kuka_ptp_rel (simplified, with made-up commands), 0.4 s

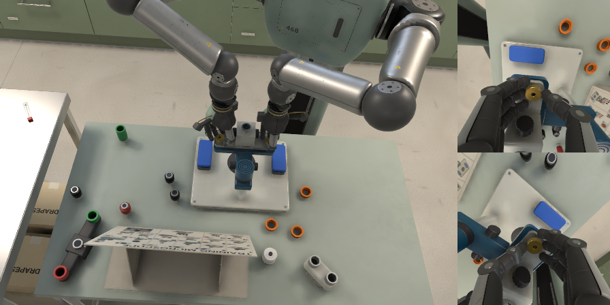R joints 105 35 -122 134 -65 -7 -61, 361 -163 187, 1 0 -100, -43 -90 0, 23, tips 0 -20 145, 23 15 146, 0 21 147, -23 15 146. L joints 99 2 -110 125 -69 -3 53, 304 -16 187, 0 1 -100, 92 38 0, 24, tips 0 22 145, 23 -15 146, 0 -20 147, -23 -15 146. Torso joints 784. Base. Camera 1008 98 1182, -51 -18 -84, -40 91 5

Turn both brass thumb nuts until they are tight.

R: PTP_REL {A1 -0.66, A2 0.59, A3 0.82, A4 0.14, A5 -0.75, A6 -0.07, A7 10.40}
R: GRIP(4.4)
R: SET_thumb({thumb_x 0.0, thumb_y 26.9, thumb_z -13.8})
R: SET_index({index_x 0.0, index_y -15.3, index_z -6.4})
R: SET_middle({middle_x 0.0, middle_y -12.4, middle_z -5.5})
R: SET_ring({ring_x 0.0, ring_y -15.4, ring_z -5.8})
L: PTP_REL {A1 0.60, A2 -0.38, A3 -0.52, A4 0.56, A5 0.75, A6 -0.48, A7 -10.32}
L: GRIP(5.0)
L: SET_thumb({thumb_x 0.0, thumb_y -26.6, thumb_z -12.3})
L: SET_index({index_x 0.0, index_y 15.8, index_z -5.3})
L: SET_middle({middle_x 0.0, middle_y 12.9, middle_z -5.0})
L: SET_ring({ring_x 0.0, ring_y 15.1, ring_z -5.4})
